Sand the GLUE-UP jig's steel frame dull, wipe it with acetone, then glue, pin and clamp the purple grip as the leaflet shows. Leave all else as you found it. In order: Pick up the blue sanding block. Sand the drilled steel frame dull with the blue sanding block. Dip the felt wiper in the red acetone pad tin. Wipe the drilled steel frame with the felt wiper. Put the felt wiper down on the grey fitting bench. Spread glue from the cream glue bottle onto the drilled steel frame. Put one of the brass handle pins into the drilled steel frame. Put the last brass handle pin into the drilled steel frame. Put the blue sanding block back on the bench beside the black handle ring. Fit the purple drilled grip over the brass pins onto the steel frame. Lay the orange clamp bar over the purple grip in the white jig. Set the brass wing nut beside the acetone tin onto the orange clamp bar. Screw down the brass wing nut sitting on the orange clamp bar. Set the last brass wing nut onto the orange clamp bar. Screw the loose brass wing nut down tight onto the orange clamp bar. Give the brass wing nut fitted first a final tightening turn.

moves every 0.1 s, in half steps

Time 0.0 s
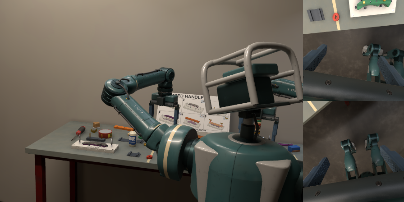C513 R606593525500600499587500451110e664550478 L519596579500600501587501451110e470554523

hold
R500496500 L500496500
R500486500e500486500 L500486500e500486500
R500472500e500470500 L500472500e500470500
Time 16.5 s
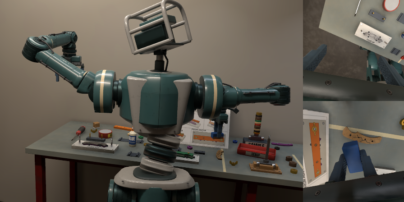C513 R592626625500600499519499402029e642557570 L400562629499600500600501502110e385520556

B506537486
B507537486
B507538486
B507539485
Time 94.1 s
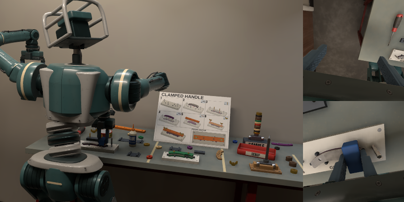C513 R444641622500600500598500482029e513558632 L337562675499600501598501479110e306520607

R429506516498500500500
R484506503498500500500
R545506491500500498500
R577506483500500500500
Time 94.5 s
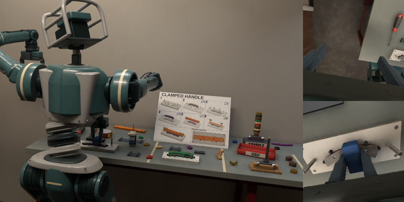C513 R439641623501600500598499482029e509559634 L337562675500600501598501479110e306520607

R573506480
R520506493500500500500
R459506512500500502500
R425506520
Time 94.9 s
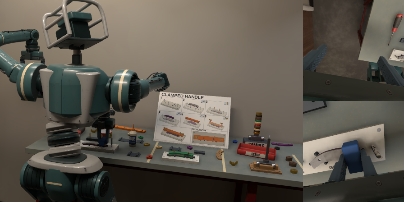C513 R444641622500600500598500482029e514559632 L337562675499600501598501479110e306520607

R427506516500500500500
R484506503500500498500
R545506491498500498500
R579506483498500500500
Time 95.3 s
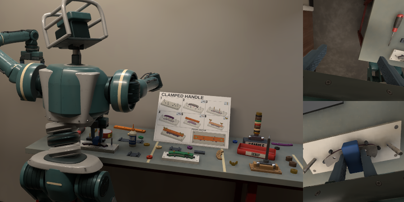C513 R439641623501600500598499482029e509559634 L337562675500600501598501479110e306520607

R573506482500500502500e568486468
R516506495500500502500
R457506511
R427506518
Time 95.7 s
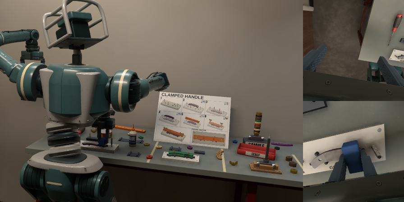C513 R446641621499600500598501482029e513558632 L337562675499600501598501479110e306520607

R429506516500500500500
R484506503498500498500
R545506491
R579506483
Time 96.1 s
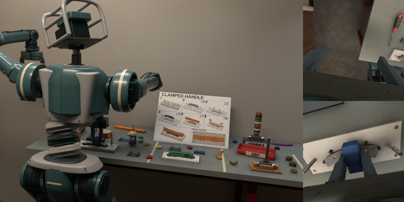C513 R439641623500600500598500482029e509559634 L337562675500600501598501479110e306520607

R573506480500500500500
R518506493500502500500
R457506511500500502500
R425506520500500500500
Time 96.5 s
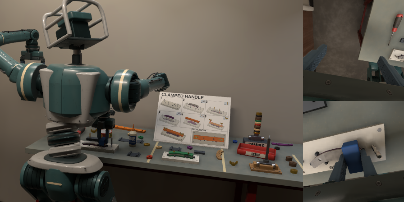C513 R444641622499600500598501482029e514559632 L337562675499600501598501479110e306520607

R429506516498500498500
R486506503
R545506491500500500500e541492486
R579506481e570486472
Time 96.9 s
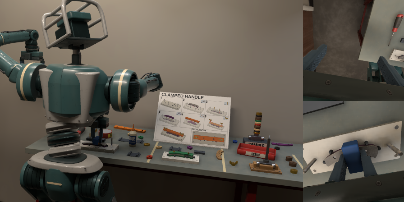C513 R439641623500600500598500482029e509559634 L337562675500600501598501479110e306520607

R573506480500500500500e568488470
R518506495500500502500
R457506511
R425506520
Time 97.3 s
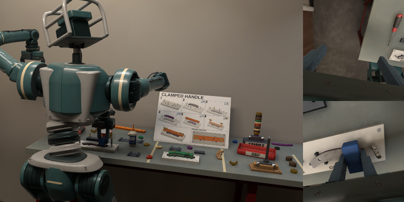C513 R446641621499600500598501482029e513558632 L337562675499600501598501479110e305520607

R429506516500500500500
R484506503498500498500
R545506491
R579506483
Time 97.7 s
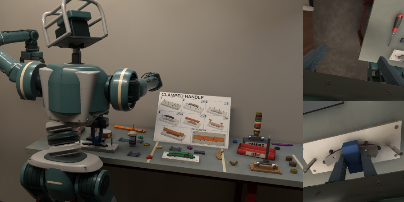C513 R439641623500600500598500482029e509559634 L337562675500600501598501479110e305520607

R573506480500500500500
R518506495
R463506510
R459504512
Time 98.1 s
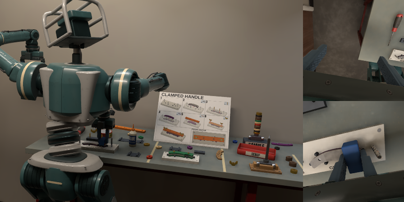C513 R446641621500600500598500482029e513559632 L337562675499600501598501479110e305520607

R482506505500500502500
hold
hold
R498480504
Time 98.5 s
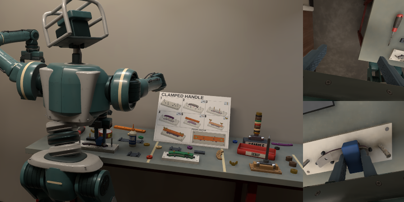C513 R442641622500600500598500482029e512559633 L337562675499600501598501479110e305520607

R495456510
R488448533500502500500
R481454553
R479464557500502500500
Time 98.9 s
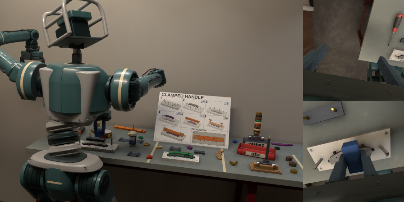C513 R440632628500600500598500481029e511553633 L337562675499600501598501479110e305520607

R483472547500504500500
R490484527
hold
hold
